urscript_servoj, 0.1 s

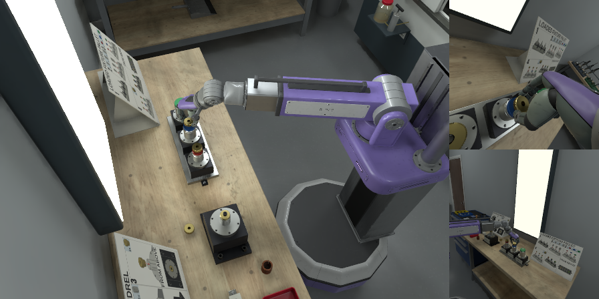R joints 18 92 79 -20 -61 36, 668 -241 1011, 0 2 -100, 66 -75 -1, 29, tips 15 25 122, 23 69 122, 7 70 123, -8 28 67, -17 31 58. Torso joints 697. Base. Camera 767 658 2092, -15 -56 -82, -97 26 0
servoj([0.3108, 1.5999, 0.079, -0.3485, -1.0578, 0.6364])
rq_move(175)
set_thumb([0.015, 0.025, 0.122])
set_index([0.023, 0.069, 0.122])
set_middle([0.007, 0.070, 0.123])
set_ring([-0.008, 0.028, 0.067])
set_little([-0.017, 0.031, 0.058])
set_torso([0.697])
set_base([0.000, 0.000, 0.0000])

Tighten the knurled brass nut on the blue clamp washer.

servoj([0.2291, 1.5977, 0.120, -0.6033, -1.3627, 1.2310])
rq_move(215)
set_thumb([0.016, 0.043, 0.116])
set_index([0.022, 0.062, 0.121])
set_middle([0.006, 0.059, 0.119])
set_ring([-0.008, 0.028, 0.064])
set_little([-0.016, 0.031, 0.058])
set_base([0.000, 0.000, -0.0002])
